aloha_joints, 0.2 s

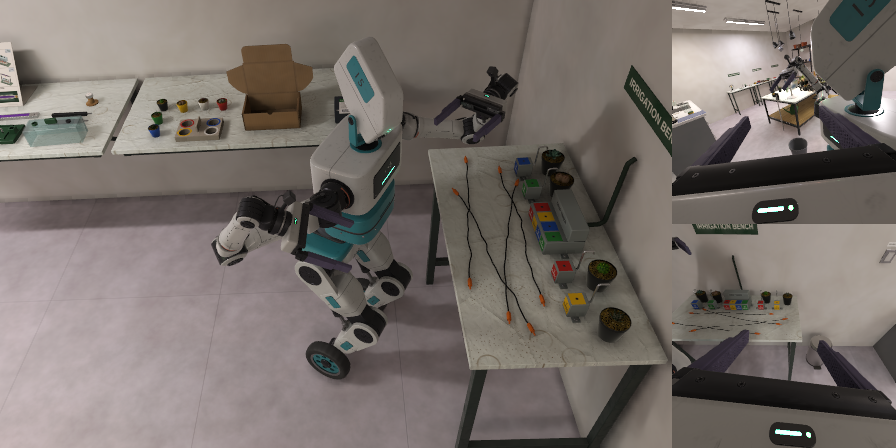R joints 96 126 -37 107 -38 92 -13, 232 -442 403, 76 41 -50, 41 -90 -12, 128. L joints 70 35 -16 102 -43 80 -25, 336 73 455, -28 -96 -8, -96 28 -3, 128. Torso joints 279. Base. Camera 708 -1264 1426, -37 60 -71, 88 47 -6
[1.219, 0.611, -0.286, 1.786, -0.754, 1.395, -0.444, 1.00, 1.672, 2.199, -0.649, 1.866, -0.656, 1.598, -0.226, 1.00, 0.279, 0.000, 0.000, 0.000]

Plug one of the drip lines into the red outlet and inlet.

[1.220, 0.611, -0.286, 1.786, -0.753, 1.396, -0.444, 1.00, 1.674, 2.202, -0.648, 1.867, -0.656, 1.597, -0.225, 1.00, 0.279, 0.014, 0.001, 0.109]
